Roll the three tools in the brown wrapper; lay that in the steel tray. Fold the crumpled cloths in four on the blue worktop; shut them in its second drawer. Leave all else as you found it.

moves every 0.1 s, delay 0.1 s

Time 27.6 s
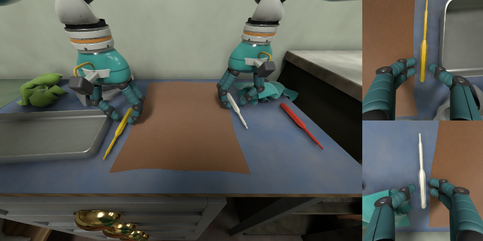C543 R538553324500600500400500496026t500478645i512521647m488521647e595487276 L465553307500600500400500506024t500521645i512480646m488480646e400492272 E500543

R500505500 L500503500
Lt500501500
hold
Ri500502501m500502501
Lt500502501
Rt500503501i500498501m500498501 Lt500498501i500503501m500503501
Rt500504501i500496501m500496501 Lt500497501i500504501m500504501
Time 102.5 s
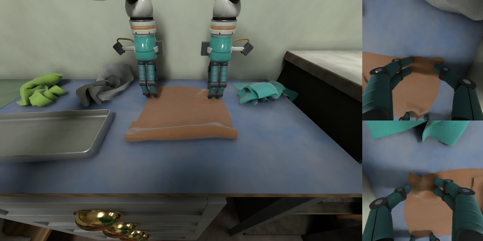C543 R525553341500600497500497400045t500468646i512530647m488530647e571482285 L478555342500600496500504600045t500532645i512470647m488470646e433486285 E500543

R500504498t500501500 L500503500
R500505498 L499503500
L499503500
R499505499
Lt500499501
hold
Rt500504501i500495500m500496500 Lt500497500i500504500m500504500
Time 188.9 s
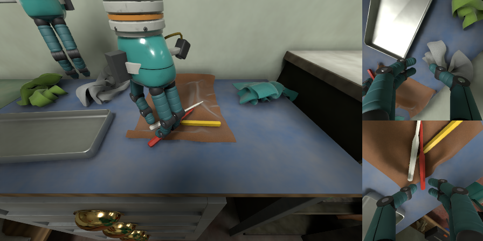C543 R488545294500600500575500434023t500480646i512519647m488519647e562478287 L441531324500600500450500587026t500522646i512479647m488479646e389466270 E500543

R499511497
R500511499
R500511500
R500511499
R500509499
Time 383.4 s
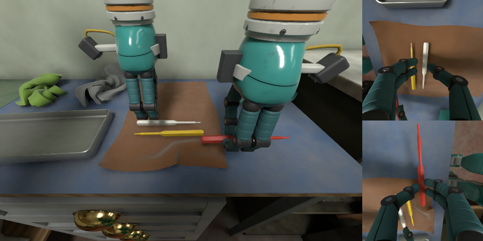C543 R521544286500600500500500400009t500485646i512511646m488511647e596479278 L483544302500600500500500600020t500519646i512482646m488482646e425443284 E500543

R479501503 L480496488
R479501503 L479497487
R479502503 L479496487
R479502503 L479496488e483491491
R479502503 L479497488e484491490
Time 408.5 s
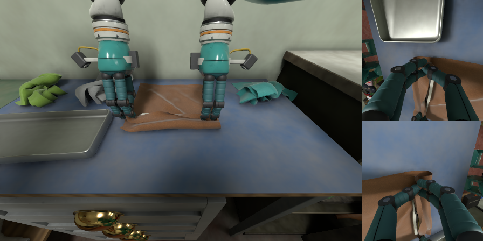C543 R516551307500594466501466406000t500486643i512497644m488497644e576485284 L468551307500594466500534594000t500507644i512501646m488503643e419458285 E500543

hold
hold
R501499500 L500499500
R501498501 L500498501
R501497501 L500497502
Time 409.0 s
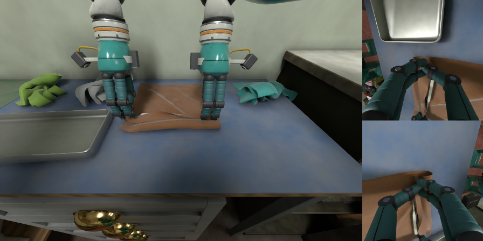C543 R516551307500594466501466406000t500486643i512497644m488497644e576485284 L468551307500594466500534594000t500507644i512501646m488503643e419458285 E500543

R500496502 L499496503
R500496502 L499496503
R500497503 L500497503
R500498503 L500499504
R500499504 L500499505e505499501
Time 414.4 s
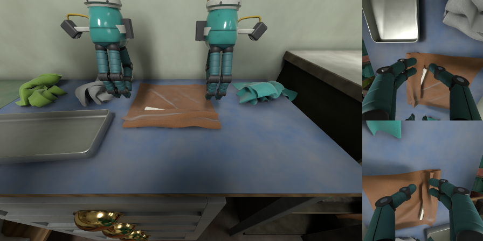C543 R519539319500599485500485401025t500479645i512520646m488520646e580476284 L466540319500599485500515599024t500521646i512480647m488480647e417448283 E500543

R505493507505500500500 L496493506505500500500
R504495505504500500500 L497495504504500500500
R502498503 L498498502
hold
hold
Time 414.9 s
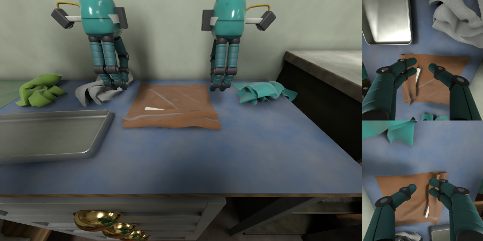C543 R522537323500600493500493400025t500479645i512520646m488520646e583474284 L464537322500600493500507600024t500521646i512480647m488480647e414445281 E500543

hold
L503500499t500508500i500492500m500492500
L505501497501500500500t500516500i500484500m500484500
L507502495t500523500i500477500m500477500
L509502494502500500500t500519500i500481500m500481500
L511502493
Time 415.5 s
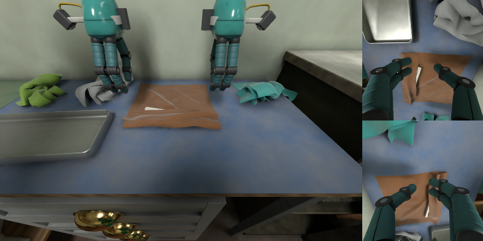C543 R521536323500600493500493400025t500479645i512520646m488520646e583474284 L466538321500600494500506600053t500536646i512466647m488466647e415445281 E500543

L511502492502500500500
L511503492e506495501
L510503493502500500500
L510502493502500500500
R500499500 L510502493502500499500
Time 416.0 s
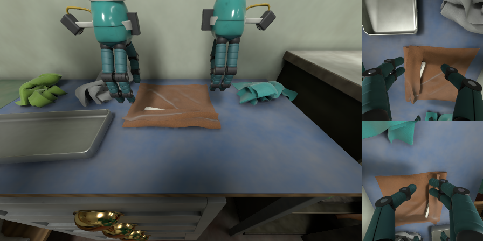C543 R521537323500600493500493400025t500479645i512520646m488520646e583474284 L471539317499600498500502600075t500547646i512455647m488455647e418443282 E500543

L510504493
L509506493501500500500
L508508494
L507508494
L506509494
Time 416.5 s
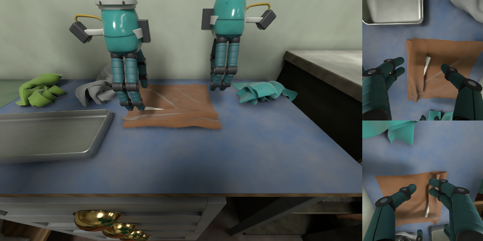C543 R522536323500600493500493400025t500479645i512520646m488520646e583474284 L477542313500600500500500600075t500547646i512455647m488455647e421443283 E500543

L506510494
L505511495
L504511496
L502511498e506504502
L501512499
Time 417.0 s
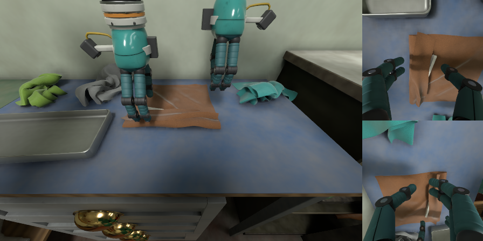C543 R521536323500600493500493400025t500479645i512520646m488520646e583474284 L479548310500600500500500600075t500547646i512455647m488455647e424446285 E500543

L501512500
L500513500
L500510501
L500506500
L500503500
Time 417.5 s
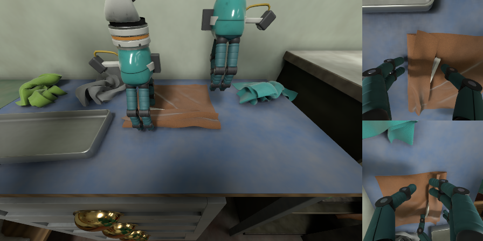C543 R521536323500600493500493400025t500479645i512520646m488520646e583474284 L480554310500600500500500600075t500547646i512455647m488455647e425450285 E500543

hold
hold
hold
L500500499t500492500i500508500m500508500
L500500498t500489500i500512500m500512500
L500500498t500489500i500512500m500511500
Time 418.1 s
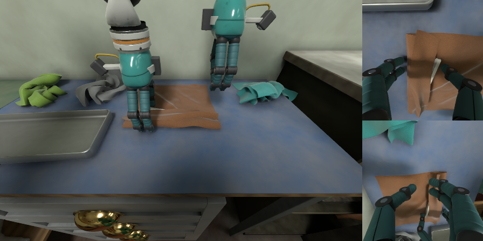C543 R521536323500600493500493400025t500479645i512520646m488520646e583474284 L480554310500600500500500600072t500545646i512456647m488456647e425450286 E500543

L500500497t500498499i500502499m500502499
L500500496t500494499i500505499m500505499
L500500496t500498500i500501500m500501500
L500500496t500495500i500504500m500504500
L500500496t500499500i500501500m500501500
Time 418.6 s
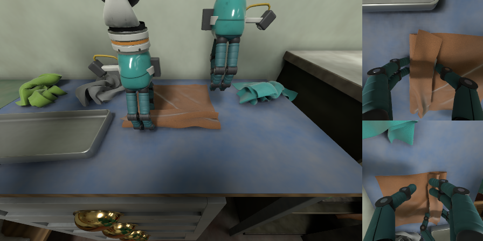C543 R521536323500600493500493400025t500479645i512520646m488520646e583474284 L480554308500600501500499600050t500534645i512467646m488467646e425449285 E500543

Lt500497500i500502500m500503500
L500500499t500501500i500500501m500501500
L500500499t500501500m500500501
Lt500501500i500499500m500499500
hold
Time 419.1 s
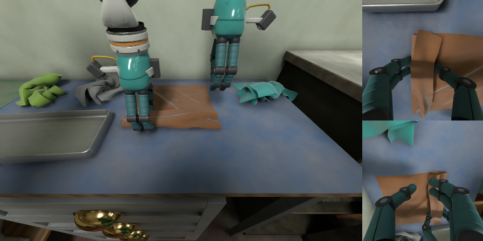C543 R521536323500600493500493400025t500479645i512520646m488520646e583474284 L480554307500600500500500600048t500533645i512468647m488469647e425449285 E500543

hold
hold
hold
Lt500505500i500495500m500495500
hold
hold
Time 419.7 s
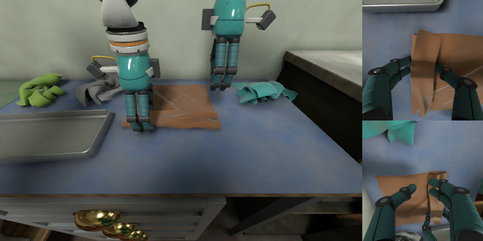C543 R521536323500600493500493400025t500479645i512520646m488520646e583474284 L480554307500600500500500600053t500535646i512466647m488466647e425449285 E500543

hold
hold
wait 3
R500500501500503500500t500495500i500505500m500505500 L500492500t500492500i500508500m500508500
R500500502500507500500 L499483501t500498500i500501500m500501500
R500499503501512499500 L498476502500499500500t500495499i500504499m500504499e496483496
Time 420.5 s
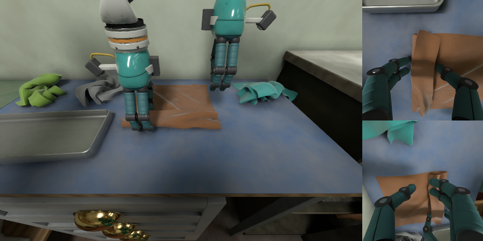C543 R521536323499600493496493400032t500475645i512524646m488524646e583474284 L480550307500600501501499600050t500534646i512467647m488467647e424447285 E500543

R501500503501515499500 L497475503500496500500t500495500i500505500m500505500e496482495
R501500504500516500500 L496480506500490500500i500505500m500505500e496487496
R501499505501517500500 L496487508500485500500t500496500i500504500m500504500e497492497
R500500504501517499500 L496494508499483500500t500496500i500505500m500505500e498497499
R500499504501517499500 L495496508500482500500i500502500m500502500e498498499
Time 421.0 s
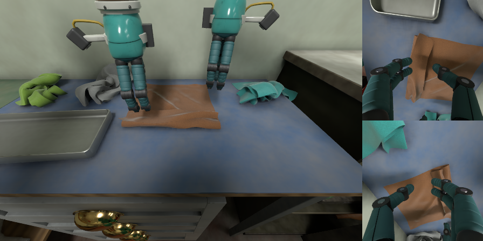C543 R522536325499600495466495406035t500474645i512525646m488525646e583474284 L478541311500600500481500598039t500528645i512472646m488472646e422441283 E500543

R500499504500517500500 L495497508500482500500t500494498i500504499m500504499e499498499
R500499504500516500500 L495497509500483500500t500499500i500501500m500501500e499498499
R501500504501516499500 L495498509500483499500t500497500i500503500m500503500e499499499
R501499504501517499500 L494498508500482499500t500501501i500500501m500500501e499499499
R500499504501517500500 L495497509500482500500t500502501e500498499
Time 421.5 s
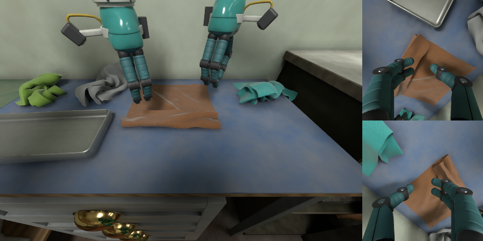C543 R522535327499600496438496421035t500474645i512525646m488525646e582474284 L475540315500600500450500586031t500524645i512475646m488476646e421440282 E500543

R500500504500516500500 L495498508500482500500e501499500
R501500504500516499500 L495498508500483500500e500499500
R500498504501517499500 L495497509500483500500e500498500
R500499504501517499500 L495497509500483500500e501499500
R501499504501517499500 L495497509500482500500e501499500
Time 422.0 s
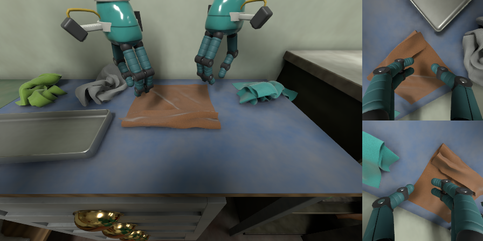C543 R522535329499600497417497444035t500474645i512525646m488525646e581474285 L472539320500600500424500565034t500526646i512474647m488475647e422439282 E500543

R501498505501517500500 L495497508500482500500e501498499
R500500504501516500500 L495499508500483500500e501500500
R500500504501516499500 L495498508500483500500e500499500
R500500504500517499500 L495498508500482499500e501499500
R501500504500517500500 L495498509500482499500
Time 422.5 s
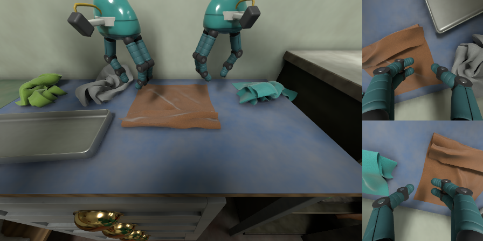C543 R522535332499600499405499470035t500474645i512525646m488525646e581474285 L470538324500600500408500540034t500526646i512474647m488475647e422439282 E500543

R500498504501516500500 L495496509500483500500
R500501504501516499500 L495498508500483500500
R500500505501517499500 L496498508500483500500
R499500506500517500500 L496499509500482500500
R499502506500516500500 L497500508500482500500
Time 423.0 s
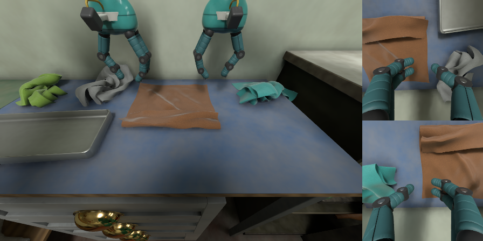C543 R522535334500600500400500504035t500474645i512525646m488525646e578474285 L467536329500600500400500504035t500526646i512474647m488475647e423439282 E500543

R499503506500516500500 L499501508500483500500e507499502
R498503506500517500500 L500502508500483500500
R497503506500517500500e493499502 L501502509500483500500
R498502507501516500500e493498501 L500502509501482500500
R498503507501516500500e493500501 L500503508500482500500
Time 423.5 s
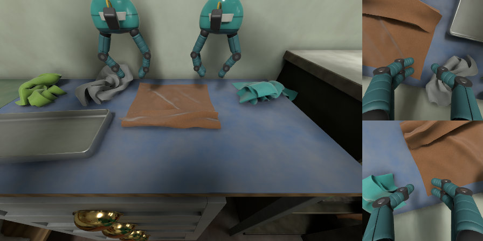C543 R521536338500600500405500532035t500474645i512525646m488525646e576475286 L467537333500600500403500475035t500526646i512474647m488475647e425440283 E500543

R498504506500517500500 L501503508500483499500
R498504506500517500500 L501504508500483499500
R498503507500517500500 L501502508500482500500
R498503507500516500500 L501502508500482500500
R498503507500516500500 L501503509501483500500
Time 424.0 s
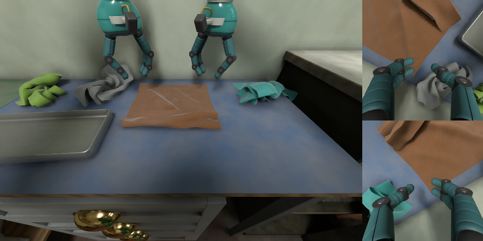C543 R520538341500600500421500562035t500474645i512525646m488525646e570476286 L467539338500600500419500442035t500526646i512474647m488475647e430443285 E500543

R498503507501517500500 L500503508500483500500
R498503506501517500500 L500503508500483500500
R498504506500517500500 L500503508500483500500
R498504507500516500500 L501503508500482500500
R498503507500516500500 L501503509500482500500
